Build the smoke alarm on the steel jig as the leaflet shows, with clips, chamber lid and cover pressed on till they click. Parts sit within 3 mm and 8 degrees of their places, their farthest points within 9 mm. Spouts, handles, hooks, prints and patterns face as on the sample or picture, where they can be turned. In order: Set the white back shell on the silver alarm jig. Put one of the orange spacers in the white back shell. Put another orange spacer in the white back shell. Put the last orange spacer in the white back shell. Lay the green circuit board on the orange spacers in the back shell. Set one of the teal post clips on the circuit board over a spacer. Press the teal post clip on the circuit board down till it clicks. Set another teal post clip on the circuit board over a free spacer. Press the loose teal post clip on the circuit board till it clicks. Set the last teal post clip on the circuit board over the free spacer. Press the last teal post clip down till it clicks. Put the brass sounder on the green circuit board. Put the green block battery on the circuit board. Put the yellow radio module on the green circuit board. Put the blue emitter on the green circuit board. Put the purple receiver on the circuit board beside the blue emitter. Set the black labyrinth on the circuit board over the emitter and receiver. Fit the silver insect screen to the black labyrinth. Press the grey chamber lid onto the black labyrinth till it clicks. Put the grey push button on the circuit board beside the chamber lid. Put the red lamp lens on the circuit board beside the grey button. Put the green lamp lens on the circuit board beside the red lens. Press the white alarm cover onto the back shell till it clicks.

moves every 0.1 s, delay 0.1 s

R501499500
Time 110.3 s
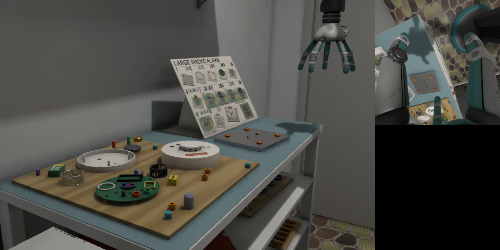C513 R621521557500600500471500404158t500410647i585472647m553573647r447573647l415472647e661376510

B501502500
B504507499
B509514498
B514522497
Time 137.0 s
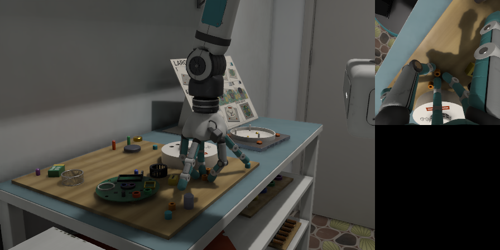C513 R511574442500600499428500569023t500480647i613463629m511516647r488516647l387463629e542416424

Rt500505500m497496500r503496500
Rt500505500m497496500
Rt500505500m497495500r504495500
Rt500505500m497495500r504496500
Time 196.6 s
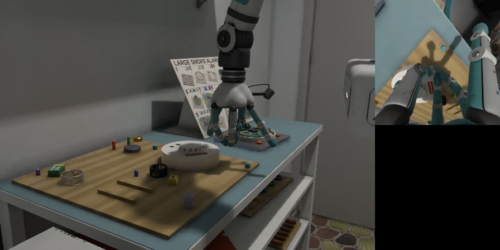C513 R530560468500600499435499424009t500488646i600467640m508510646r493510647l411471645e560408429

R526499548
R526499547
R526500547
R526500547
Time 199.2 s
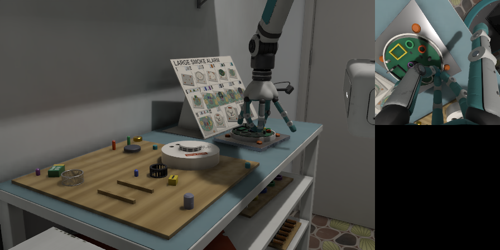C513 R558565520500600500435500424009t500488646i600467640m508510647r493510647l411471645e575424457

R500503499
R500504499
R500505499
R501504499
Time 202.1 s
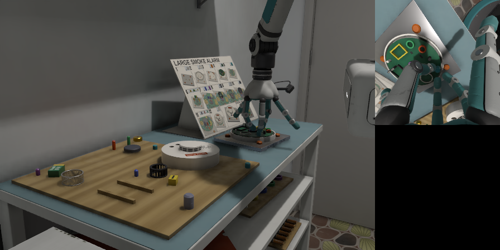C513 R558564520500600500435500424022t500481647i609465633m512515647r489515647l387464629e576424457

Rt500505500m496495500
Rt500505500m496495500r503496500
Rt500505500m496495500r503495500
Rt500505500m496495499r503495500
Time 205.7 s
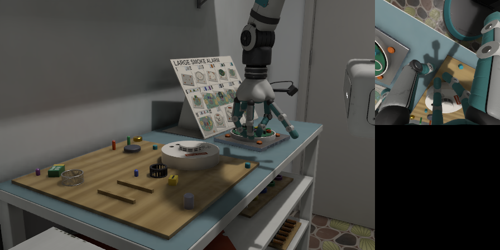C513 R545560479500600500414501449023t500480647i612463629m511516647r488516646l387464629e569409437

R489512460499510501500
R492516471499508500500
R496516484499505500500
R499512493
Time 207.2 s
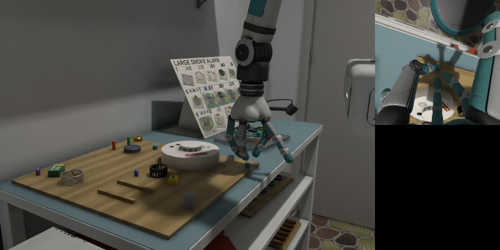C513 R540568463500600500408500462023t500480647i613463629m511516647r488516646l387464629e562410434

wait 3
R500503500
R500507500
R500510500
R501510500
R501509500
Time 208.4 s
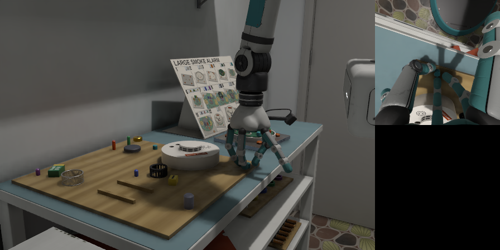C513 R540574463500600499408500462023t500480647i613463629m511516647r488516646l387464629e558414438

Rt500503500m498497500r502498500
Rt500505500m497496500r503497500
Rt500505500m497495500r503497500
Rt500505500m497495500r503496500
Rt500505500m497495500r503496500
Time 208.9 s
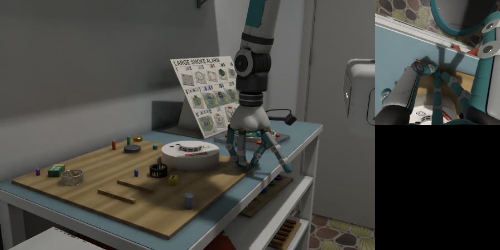C513 R540574463500600500408500462016t500485647i613463629m509513647r490514646l387464629e558415439

Rt500505500m496495499r503496500
Rt500501499m498498498r500499499
Rt500504497i499500501m497496497r502497498l501500501
Rt500508495i495502504m495493495r504495496l504501503
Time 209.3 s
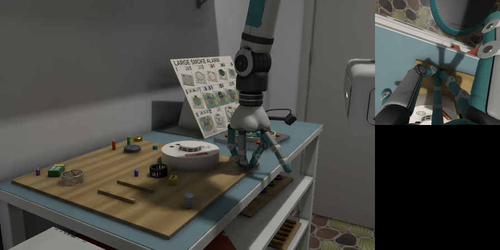C513 R540574463500600500408500462011t500487648i613463629m507510648r492511647l387464629e558414439

Rt500510494i494502505m495493495r505494496l507502506
R500496500i494502505
R501491499t500509495i494502505m495492495r505494496l506502505
R501483504500502500500i494502505l506502505
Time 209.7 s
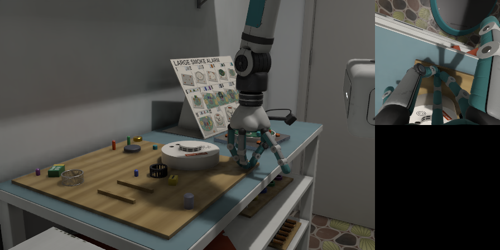C513 R540574463500600500408500462009t500488646i608465633m507510647r492511646l392465634e559414438

R501474513500504500500i494502504l506502505
R501472526500507500500i494502504l506502504
R502478540500510500500i494502504
R502487550500512500500i493502504
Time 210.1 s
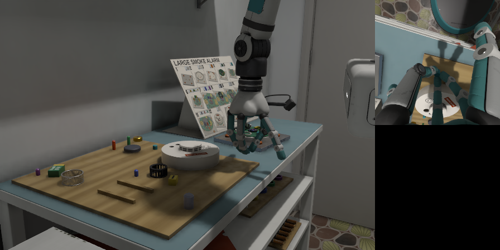C513 R540564469500600500406500467009t500488646i601467638m507510647r492511646l399467639e564409434

R502494553500513500500i493502504l504501502
R502497554500513500500i493502504l505501503
R502499554501513500500t500508496i494502503r504493496l505502503
R502500553501513500500
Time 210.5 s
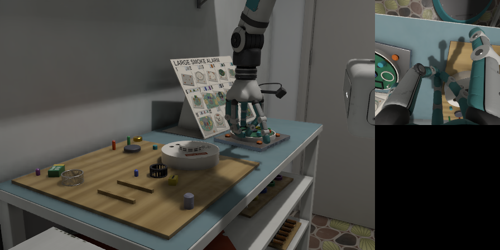C513 R540561491500600499401500485009t500488646i593470643m507510647r492511646l404469642e567413442

R502500553501512500500
R502500553501512500500r505494496l502500501
R502500551500512500500
R502502546500511500500
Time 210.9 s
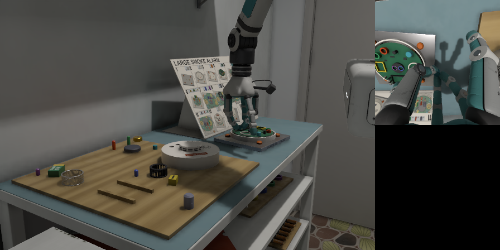C513 R541561515500600500400500504009t500487647i589471645m507510647r492511646l407470644e567422453

R502505538501509500500
R501507526501507500500
R500507513
R500506503
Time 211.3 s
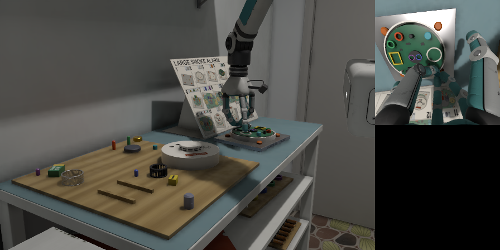C513 R541563532500600499402500518009t500487647i589471645m507510647r492511646l408470644e568433461

hold
hold
hold
hold
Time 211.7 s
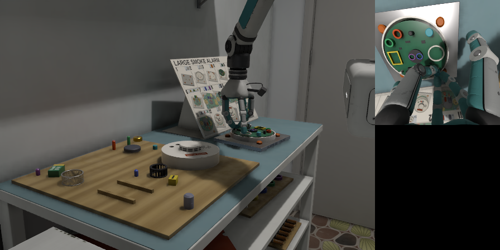C513 R541565533500600499402500519009t500487647i589471645m507510647r492511646l408470644e567434462

hold
R500498498
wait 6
R500499499
R500501499501500500500
R500502499
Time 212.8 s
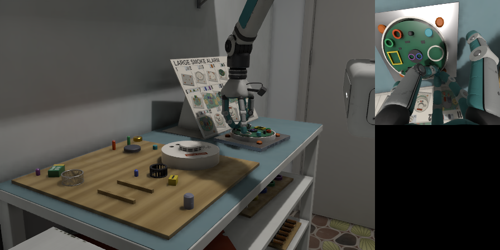C513 R541565532500600500402500519009t500487647i589471645m507510647r492511646l408470644e567434462

R501503499
R501504499
R501504499
R500502499
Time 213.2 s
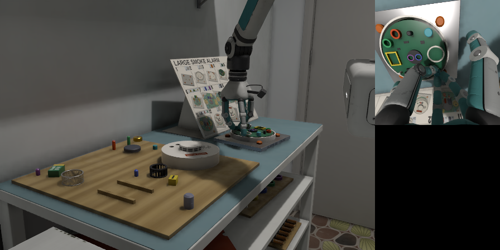C513 R541567533500600500402500519009t500487647i589471645m507510647r492511646l408470644e567435462

hold
hold
Rt500509495m495493496r504494496
Rt500507496m497495497r503495497
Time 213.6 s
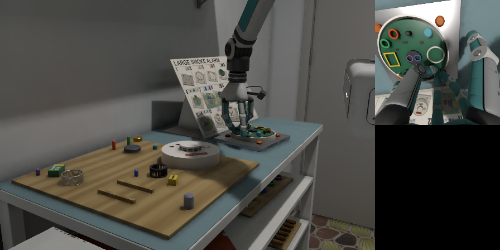C513 R541568532500600500402500519009t500487647i589471645m507509647r493511646l408470644e567435462

Rt500502499m499498499r501498499
Rt500499500m500500499r500501500
Rm500501500
Rt500499500m500501500r499501500
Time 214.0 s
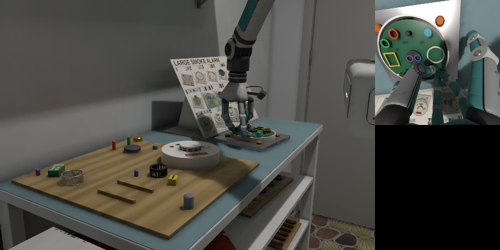C513 R541568533500600500402500519011t500486647i589471645m508510647r492511646l408470644e567435462

Rm501501500r499501500
Rt500497500m502503500r498502500
Rt500496499i508497496m503504499r497503500l493498496
Ri513496493l488496492
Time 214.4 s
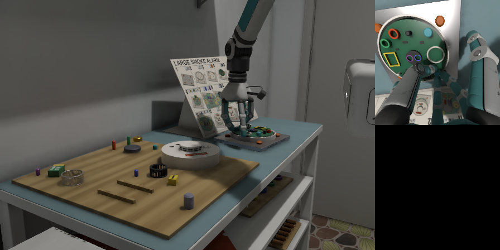C513 R541568533500600500402500519014t500485647i589471645m509511647r491512646l408470644e567435462

Ri513496492l484495489
Ri513496491l486496489
R501497498i512496491l490497492
R501495499l494498495
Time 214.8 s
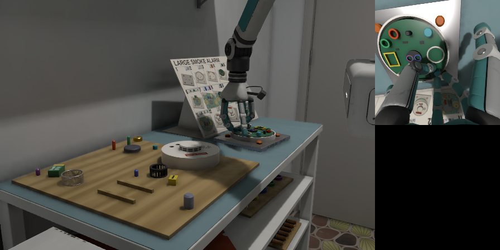C513 R541568533500600500402500519021t500481646i602467637m511515646r489515646l394465635e567435462

R501497499i506498495
hold
R501495499l500500499
R501489499t500501500m499499500r501499500
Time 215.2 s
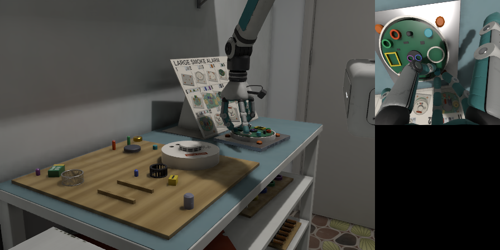C513 R541567532500600500402500519021t500481646i612464630m511515646r489515646l388463630e567435462

R500490499t500504500m497497500r503496500l499500499
hold
Rt500504500m497496500r503496500
Rt500504500m497496500r503496500
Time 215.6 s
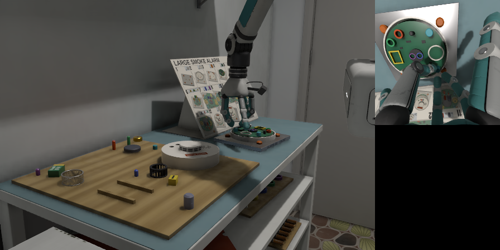C513 R541564532500600500402500519016t500484646i612464630m509513647r491513647l387463629e567433461

R501499499t500504500m497496500r503496500
Rt500504500m497496500r503496500
Rt500504501m497496500r504495500
Rt500504500m496495500r505494501
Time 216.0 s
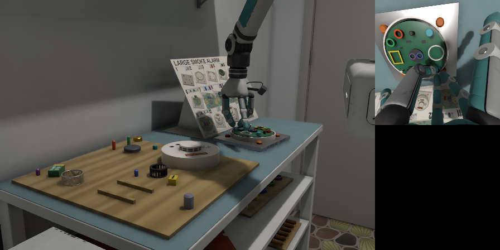C513 R541564533500600500402500519007t500489646i612464630m507509647r493509647l387463629e568433461

Rt500505500m495494502r505495501
Rt500502499
R500502499t500505498i499500500m494496495r507494497l502501502
R500505499t500508495i496501503m492492491r509490494l506502505
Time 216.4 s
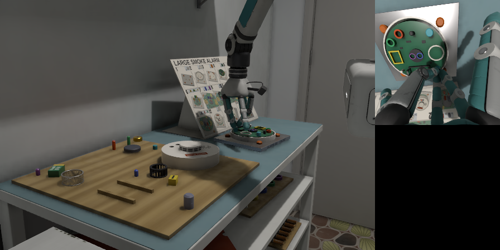C513 R541564533500600500402500519000t500493647i612464630m507506651r494506651l387463629e568433461

R501506499t500510494i493502506m492492491r510490493
R501507498t500503498i493502506m495497496r506496497l506502505
R501509498499500500500i498501502l506502505
R501511498t500505497i501500499m493496496r507494496l506502504
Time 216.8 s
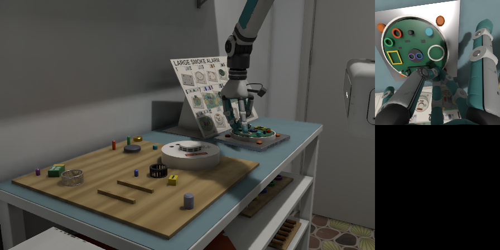C513 R541566533500600501402500519000t500494646i604466637m507504648r495503650l392465634e567434462

R502513497l506502504
R502515497t500507497m492495496l506502504
R502516497t500508496i501500499m492494495r508493495l505501503
Rt500509495i501500499m491494495r508493495l505501503
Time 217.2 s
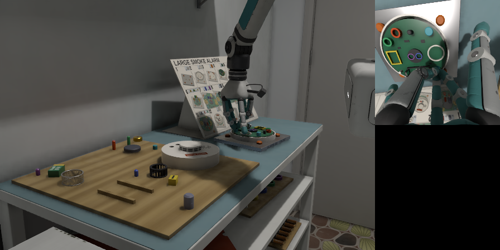C513 R541566533500600501402499519000t500492647i602467639m507504648r495502649l399468638e567435462

Rt500510494i501500500m491494494r509492494l506502504
Ri501500499l506502503
Ri501500499l506502503
Rt500510495i499500501
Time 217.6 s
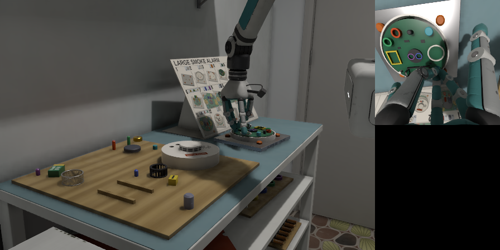C513 R541566533500600501402499519000t500492647i600468640m507504648r495502649l406469642e567435462

Ri496501503l503501502
hold
R502512497i499500501
R501507497i502499499
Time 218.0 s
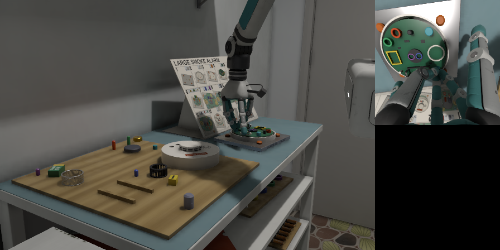C513 R541566533500600501402499519000t500493647i597468642m507504648r495502650l410471645e567435462

R501502497
R501496497
R494490494500502500500t500507495i503499498m493496495r507494495l497499498
R481484489500504500500t500498498i507498495m498502497r502501498l488496493
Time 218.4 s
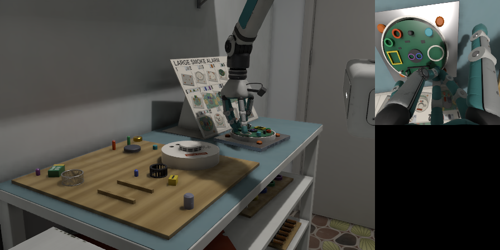C513 R541565532500600500402500519000t500494646i599468640m507504648r495503650l411471645e567434462

R467483483500508500500t500489500i510497492m503509499r496510499l484495490
R457489478500511500500t500487501i507498494m505511499r494512498l483495489
R453494475500513500500r492514500l486495489
R452498475500514500500i504499497r496507498
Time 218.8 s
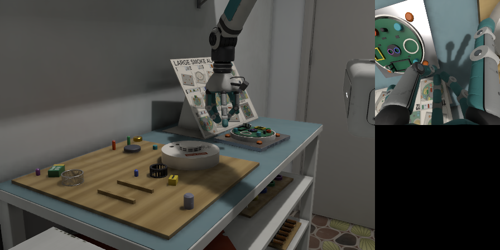C513 R525560525500600500405500532014t500484646i606466635m509512646r492511648l394466635e562430457

R452499476500514501500l495498495
R451499476500513501500
R452499476500513500500
R452500475499513500500i504499496
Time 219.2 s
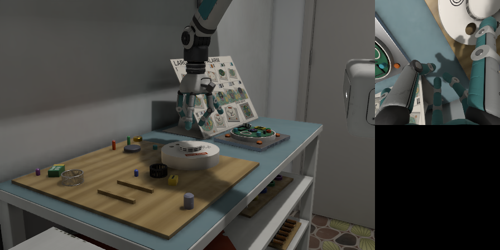C513 R504559515500600500414500550023t500481647i608465634m512516646r489515646l388463629e552431451

R452502476499513501500
R453505477500513501500i504498496
R460510480500512501500
R470515484500510501500
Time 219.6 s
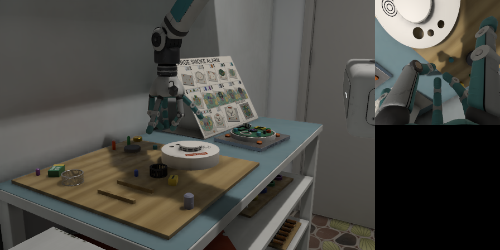C513 R483561504500600500425500566023t500481647i609465633m512516646r489516646l388463629e541436447

R482516490500507500500
R492513495i503499497
R498508499500501501500i503499497
hold
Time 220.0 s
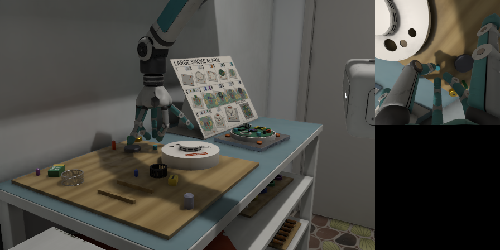C513 R476568501501600500431501572023t500481647i611464631m512516646r489516646l388463629e535442446

hold
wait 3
R502499500
hold
hold
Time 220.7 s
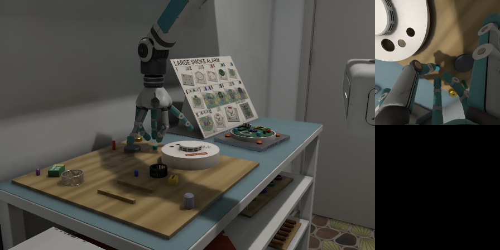C513 R476568501500600500431500573023t500481647i611464631m512516646r489516646l388463629e535443446

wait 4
R501503500
R500507501
R500510501
R501511500
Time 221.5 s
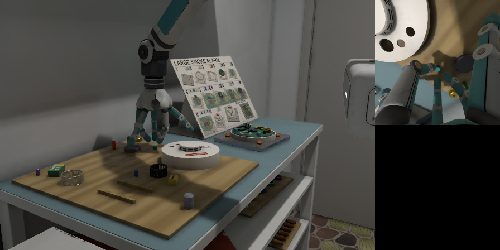C513 R476570501500600500431500573023t500481647i611464631m512516646r489516646l388463629e535444446

R501510500
R501507500
R501503500
hold
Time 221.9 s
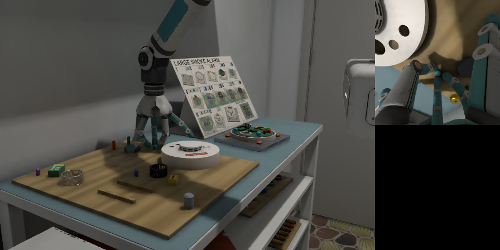C513 R476574501500600500431500573023t500481647i611464631m512516646r489516646l388463629e534447447

hold
Rt500502500i502500498m499499500r501499500
Rt500505500m497497500r503496500
Rt500505500
Rt500505500i502499498m497496500r503496500
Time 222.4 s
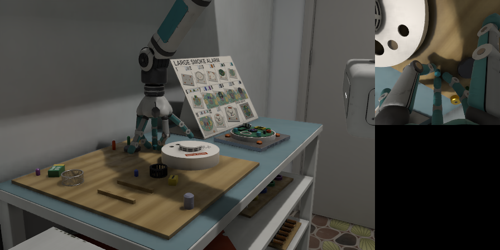C513 R476574502500600500431500573021t500482647i611464631m511515647r489515647l388463629e534447447

Rt500505500m497496500r503496500
Rt500505500m497496500r503496500
Rt500501500m500499500r502497500
Rt500504498i501500499m498497498r502497498l501500501
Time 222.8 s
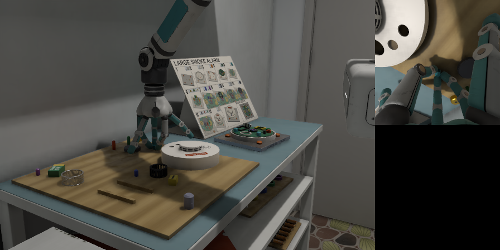C513 R476574502500600500431500573011t500487648i611464631m508512647r492511647l388463629e534447447

Rt500507495i499501501m496495496r504495496l502501502
Rt500510494i495502504m495493495r505493495l505502504
R500498499i493502506l506502505
R501493499i493502505m496494496l506502505
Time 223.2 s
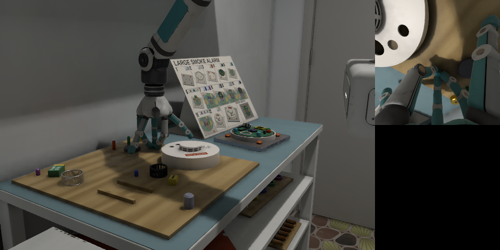C513 R476574502500600500431500573010t500488647i608465633m508511646r493510647l389464631e534447447

R502487500t500508495i496501503l506502505
R508477504500502500500i497501502l506502504
R517471509500504500500i496501503l506502504
R530474517500505500500r505494495l506502504
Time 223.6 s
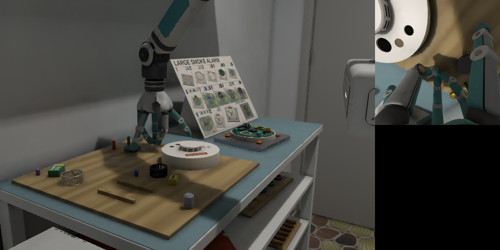C513 R477569502500600500432500573009t500488646i601467639m508511646r493510647l397466636e536443447

R541482523500507500500l506502504
R546490527500508500500i500500499l505502503
R547495528500508499500m495495496r504494496l506502503
R547498527500508499500l505502503
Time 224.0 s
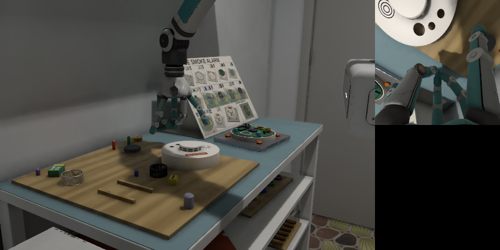C513 R493561512499600500440500580009t500488646i598468641m508511646r493510646l403468641e545435450

R547499527500508500500
R548499527500507500500l503501502
R548499527500507500500t500508496m496494497l504501502
R547499527500508500500
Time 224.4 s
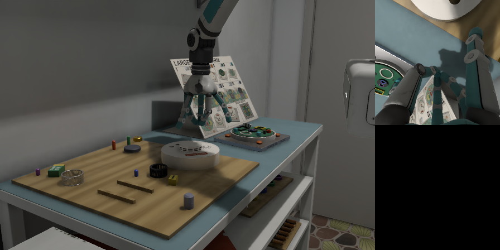C513 R513561524500600499449500586009t500488646i595469643m508511646r493510646l408470643e555434456

R547499527501508499500
R547499527501508499500
R547500526500508500500
R546501526500508500500
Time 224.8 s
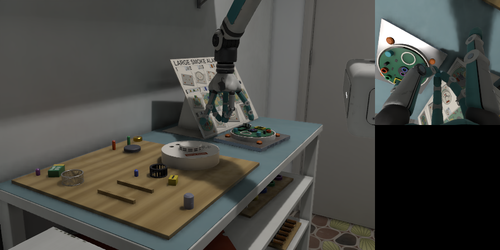C513 R533561536500600500460500591009t500488646i595469643m508511646r493510646l411471645e564436462

R544501525500507500500
R538503521500506499500
R530505516501505499500
R517507509
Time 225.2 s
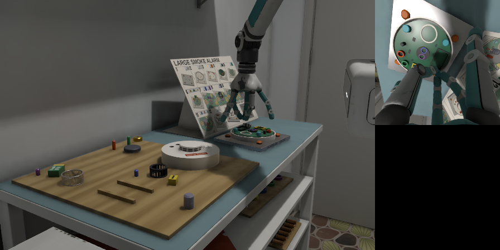C513 R552562547500600499470501595009t500488646i595469643m508511646r493510646l411471645e573440467

R507507503
R502504500
R501501499500500500500
hold
